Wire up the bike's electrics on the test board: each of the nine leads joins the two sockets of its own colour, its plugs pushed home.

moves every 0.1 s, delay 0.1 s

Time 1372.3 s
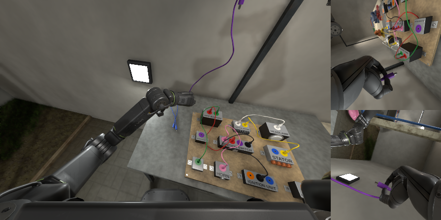C551 R546507347473547584404496472001t515530590i515549591m505538552r491536547l482536542e611541283 L528597349531549581406501535001t515471590i516452591m506462553r492466548l482466543e437607288 E500550

hold
hold
hold
B499496496
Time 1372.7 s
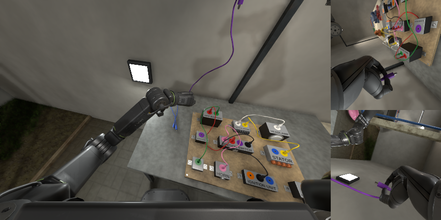C551 R546507347473547584404496472001t515530590i515549591m505538552r491536547l482536542e611541283 L528597349531549581406501535001t515471590i516452591m506462553r491465547l482465543e437607288 E500550

B498486484
B495473468
R507499497 L505499497 B492460454
B490452445
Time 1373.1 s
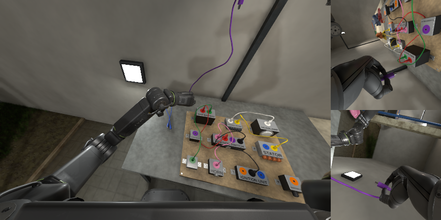C551 R546507347474547584404497472001t515530590i515549591m505538552r491536547l482536542e614541282 L529597348532549581407501536001t515471590i516452591m506462553r491465547l482465543e440607288 E500550

B489450442
B490453446
B492462456
B495475470
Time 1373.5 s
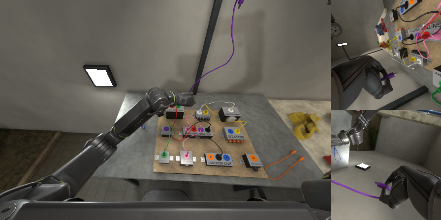C551 R545507347473547584404495472001t515530590i515549591m505538552r491536547l482536542e608541284 L527597348531549581406500535001t515471590i516452591m506462553r491465547l482465543e434607288 E500550

R489499500 B498489486
hold
hold
hold
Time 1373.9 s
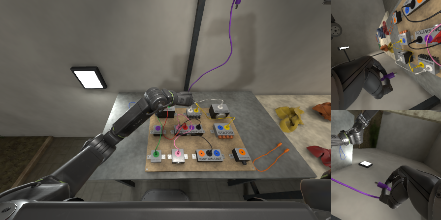C551 R545507348473547584404496472001t515530590i515549591m505538552r491536547l482536542e610541284 L527597349531549581406501535001t515471590i516452591m506462553r491465547l482465543e437607288 E500550

hold
hold
hold
hold
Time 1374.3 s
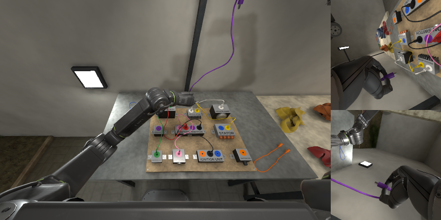C551 R546507347473547584404496472001t515530590i515549591m505538552r491536547l482536542e610541283 L528597349531549581406500535001t515471590i516452591m506462553r491465547l482465543e436607288 E500550

hold
hold
hold
hold
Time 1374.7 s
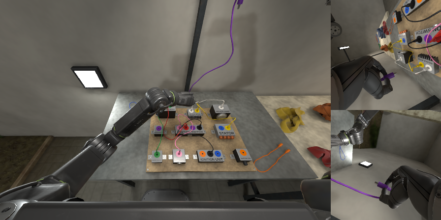C551 R546507347473547584404496472001t515530590i515549591m505538552r491536547l482536542e611541283 L528597349531549581406501535001t515471590i516452591m506462553r491465547l482465543e437607288 E500550

hold
hold
R506499501
R516500503e505501494
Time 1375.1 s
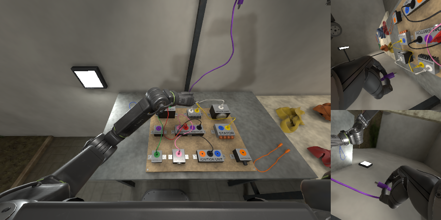C551 R546507347473547584404496472001t515530590i515549591m505538552r491536547l482536542e611541283 L528597349531549581406501535001t515471590i516452591m506462553r491465547l482465543e437607288 E500550

R530503506e511500486
R540509508500501500500
R542523508500503500500
R537539506500505500500 L498499499
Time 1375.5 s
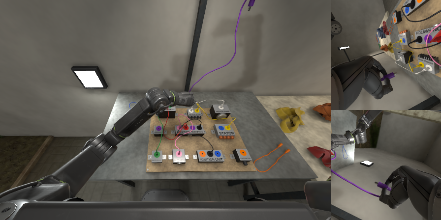C551 R558510350474547584404496473001t515530590i515549591m505538552r491536547l482536542e615543278 L528597349531549581406501535001t515471590i516452591m506462553r491465547l482465543e437607288 E500550

R523553501500506500500 L492498504500501500500
R509562496500506499500t502509495i502492496 L484498510501502499500
R496565492500505499500t502511494i502491495 L472502518501503499500
R488566490500504499500t502513493i502489494 L462507524501504499500
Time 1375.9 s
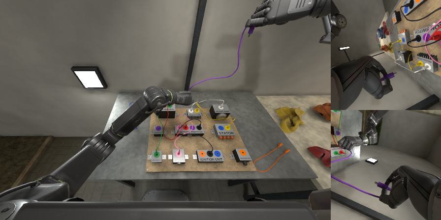C551 R563529350480547586402496479001t515530590i516549591m505538552r491536547l482536542e621552267 L524597351533548581407501537001t515471590i516452591m506462553r491465547l482465543e433606289 E500550

R483566489500504500500t502514492i502488493 L452514531501504499500
R481567488499504500500t502515491i502486492 L446518536501504499500
R480566488499504500500t502516490i503486491 L443522538501504499500
R480566487499504500500 L442523539502504499500
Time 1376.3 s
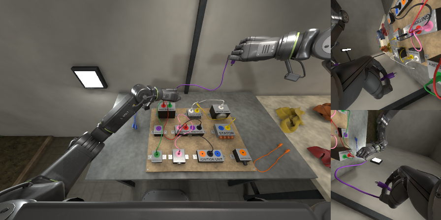C551 R559552347484547587401496484000t515530590i515549591m505538552r491536547l482536542e626556257 L508603363537548580409501542001t515471590i516452591m506462553r491465547l482465543e423603288 E500550

R479565488500504500500 L442525539502504499500
R479565488500504500500 L443526538502504499500
R479566488500503500500 L449526534502504499500
R479566488500503500500 L457526528502504499500
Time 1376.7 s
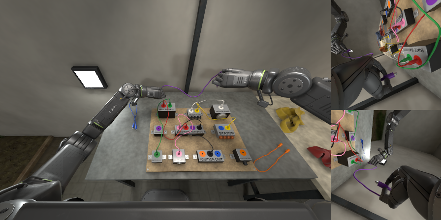C551 R552573344489547588401496489000t515531590i515549591m505538552r491536547l482536542e627559252 L490611376542546578411502546001t515471590i516452591m506462553r491465547l482465543e420601288 E500550

R479565488500503500500 L470525520
R479565488500503500500 L481522512501502500500
R481565489500503500500 L491515505
R482566489500504499500
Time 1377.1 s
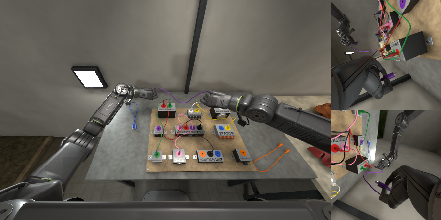C551 R546595341492547588400496493000t515531590i515549591m505538552r491536547l482536542e626567253 L483619381545544578413502549001t515471590i516452591m506462553r491465547l482465543e422600289 E500550

R485567491500504499500
R487566492500504499500
R491561494
R493554495500502500500
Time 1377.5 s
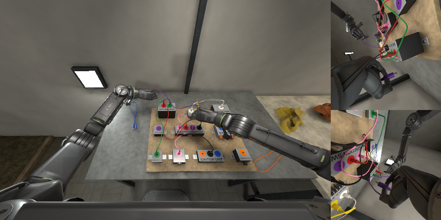C551 R542617339495547588400496497000t515531590i515549591m505538552r491536547l482536542e621582253 L482620382545544578413501549001t515471590i516452591m506462553r491465547l482465543e422600290 E500550

R496544496
R498535497t502513492i503487493
R499526498t501509495i502492496
R499518499t501507496i501494497
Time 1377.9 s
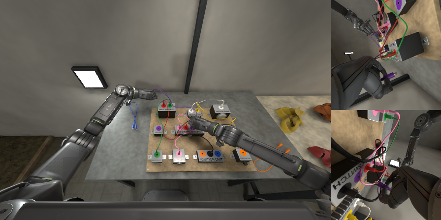C551 R541630338496547588400496498000t515530590i515549591m505538552r491536547l482536542e617591250 L482620382545544578413501549001t515471590i516452591m506462553r491465547l482465543e422600290 E500550

R500511499
hold
hold
hold
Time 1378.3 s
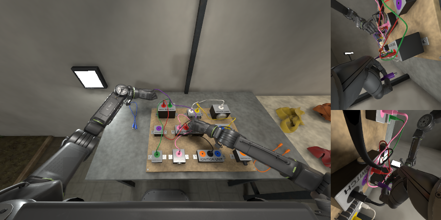C551 R541633338496547588400496498001t515530590i515549591m505538552r491536547l482536542e617592250 L482620382545544578413501549001t515471590i516452591m506462553r491465547l482465543e422600290 E500550

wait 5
R504501498504500499500
R508504496507499498500
R508510496510497497500
R505514497510497497500t500507497i501492496
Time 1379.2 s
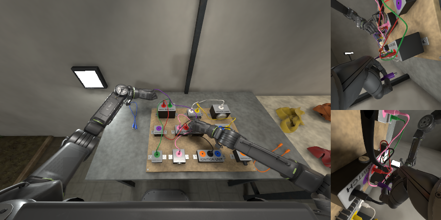C551 R543634338496543590400497497001t515530590i515549591m505538552r491536547l482536542e616593247 L482620382545544578413501549001t515471590i516452591m506462553r491465547l482465543e422600290 E500550

R502514498507498497500
R500512498
R497507499
R493503500
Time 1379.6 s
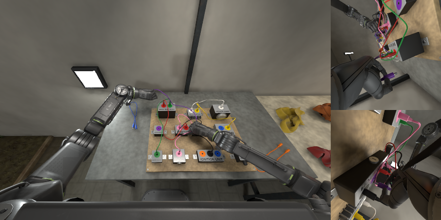C551 R543638338495537593400500494001t513530590i515549591m505538552r491536547l482536542e615597245 L482620382545544578413501549001t515471590i516452591m506462553r491465547l482465543e422600290 E500550

R488501502t503509496i502491495
R484500503t502507497i502492497
R482499503
R483499502i501493496
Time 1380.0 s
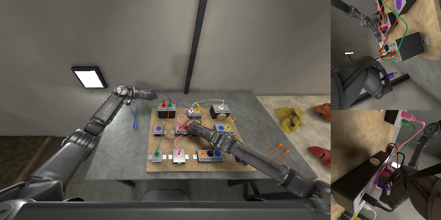C551 R540639338495536593400501495001t514530590i516549592m505538552r491536547l482536542e612600247 L482620382545544578413501549001t515471590i516452591m506462553r491465547l482465543e422600290 E500550

R491498500
R499497499t502512494i500494496
R504497498t502514493i501493496
R508497498t503515492i502491494
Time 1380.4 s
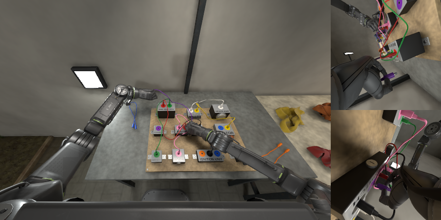C551 R537639339495536593400501494002t514528590i515547591m505538552r491536547l482536542e611600248 L482620382544544578413501549001t515471590i516452591m506462553r491465547l482465543e421600290 E500550

R509498497t502513493i502491494
R508499497t502508496i501494497
hold
hold
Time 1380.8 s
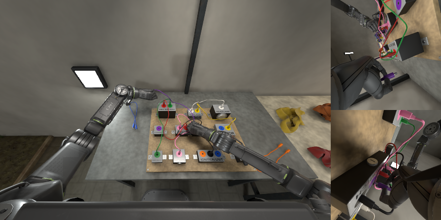C551 R540638338495537593400501494001t514529590i515548591m505538552r491536547l482536542e613598246 L482620382545544578413501549001t515471590i516452591m506462553r491465547l482465543e422600290 E500550

Rt501508496
hold
R500499499
hold
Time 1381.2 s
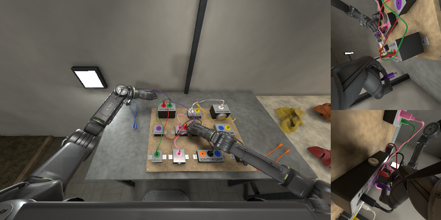C551 R541638338495537593400501495001t514529590i515548591m505538552r491536547l482536542e613598246 L482620382545544578413501549001t515471590i516452591m506462553r491465547l482465543e422600290 E500550

R500500497501498500500
R499501494501495500500
R497501492500491500500
R496501490500487500500
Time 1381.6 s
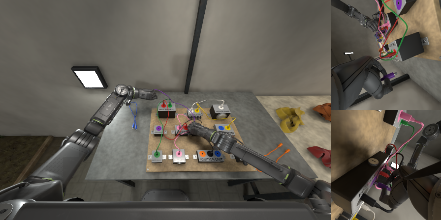C551 R541639337492536593400501491001t514529590i515548591m505538552r491536547l482536542e615596247 L482620382545544578413501549001t515471590i516452591m506462553r491465547l482465543e422600290 E500550

R494500490500485500500
R492500490500484500500t502510495i502491495
R489500490500484500500t501512494i502490494
R486500491499485500500t501508496i501493496
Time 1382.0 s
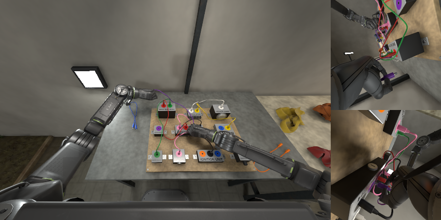C551 R538639334477536591403501475001t514529590i516548591m505538552r491536547l482536542e618588254 L482620382544544578413501549001t515471590i516452591m506462553r491465547l482465543e422600290 E500550

R483500493499485500500t501510495i501491495
R480500494499486500500t501509496i501492496
R479499494500487500500t501508496i501493496
R480499495500489500500t502510495i502491495
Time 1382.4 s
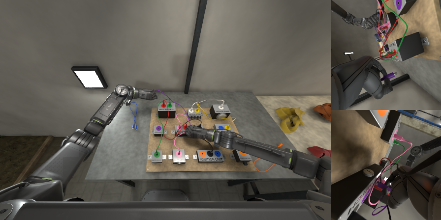C551 R532639332462536585409500460001t514529590i515548591m505538552r491536547l482536542e617584262 L482620382544544578413501549001t515471590i516452591m506462553r491465547l482465543e422600290 E500550

R484499496500492500500t502508496i502493496
R489499497500495500500
R498499499500500500500
R509499501500505500500
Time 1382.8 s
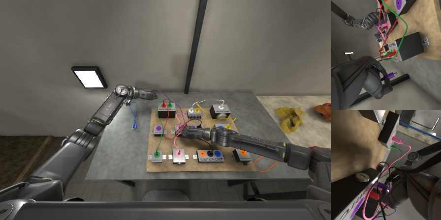C551 R527639331455536582412500452001t514529590i517548591m505538552r491536547l482536542e616583266 L482620381545544578413501549001t515471590i516452591m506462553r491465547l482465543e422600289 E500550

R519499503500510500500
R526498505500515500500
R527498506500519500500
R524498509500521500500
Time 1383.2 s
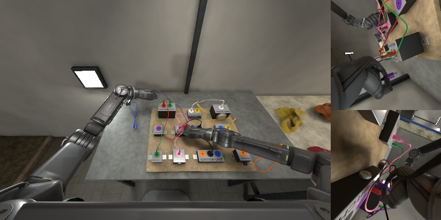C551 R533639332465536586407500462001t514529590i517548591m505538552r491536547l482536542e618585259 L482620381545544578413501549001t515471590i516452591m506462553r491465547l482465543e422600289 E500550

R518499510500520500500t501510495i500491495
R513499510501517499500t502512494i501490494
R508500508501513499500t502513493i502488493 L499499499
R504499505t502515492i502487492
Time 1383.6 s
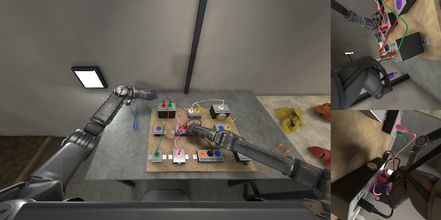C551 R540638336484536592402500483001t514530590i519548591m505538552r491536547l482536542e616592250 L482620382545544578413501549001t515471590i516452591m506462553r491465547l482465543e422600290 E500550

Rt503513493i499488493
Rt502508496i501492496
Ri502493496
hold
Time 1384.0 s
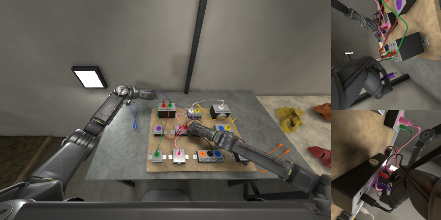C551 R541638337488536593401501487001t514530590i515548591m505538552r491536547l482536542e616594249 L482620382545544578413501549001t515471590i516452591m506462553r491465547l482465543e422600290 E500550

Ri501493496
hold
R499500499500501501500
R497500500501505501500
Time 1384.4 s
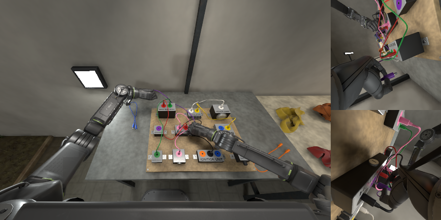C551 R541638337488536593401501487001t514530590i515548591m505538552r491536547l482536542e616594249 L482620382545544578413501549001t515471590i516452591m506462553r491465547l482465543e422600290 E500550

R496502500503510501500
R497503499502510501500
R499504499t501509496i502492496
R501503499501503500500t500508496
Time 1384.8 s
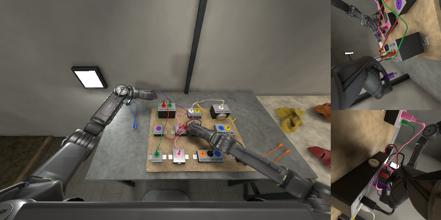C551 R540639338496534594400499496001t514530590i515548591m505538552r491536547l482536542e611602244 L482620382545544578413501549001t515471590i516452591m506462553r491465547l482465543e422600290 E500550

R502503500
R504502499
R504502499 Lt502485492i503515490r500499500
R504504499t502510495i500490495
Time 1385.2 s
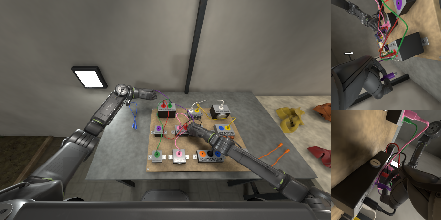C551 R541640338497533594400499497001t513530590i517548591m505538552r491536547l482536542e611602243 L482620382545544578413501549001t515471590i516452591m506462553r491465547l482465543e422600290 E500550

R503506499t503512494i501488493
Rt503513493i502487492
Rt503515492i503485491
Rt504516491i504484490
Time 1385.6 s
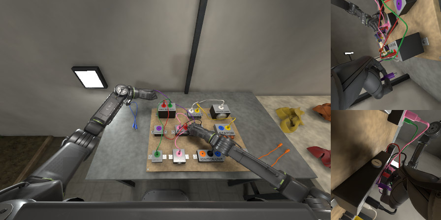C551 R541640338497533594400499497000t512530590i516549591m505538552r491536547l482536542e611603243 L482620382545544578413501549001t515471590i516452591m506462553r491464547l482465542e422600290 E500550

hold
hold
hold
R501504500
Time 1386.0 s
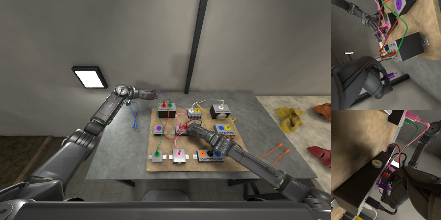C551 R541641338497533594400499497000t512531590i515549591m505538552r491536547l482536542e611603243 L482620382545544578413501549001t515471590i516452591m506462553r491464547l482465542e422600290 E500550

R501505500
R501506500
hold
hold
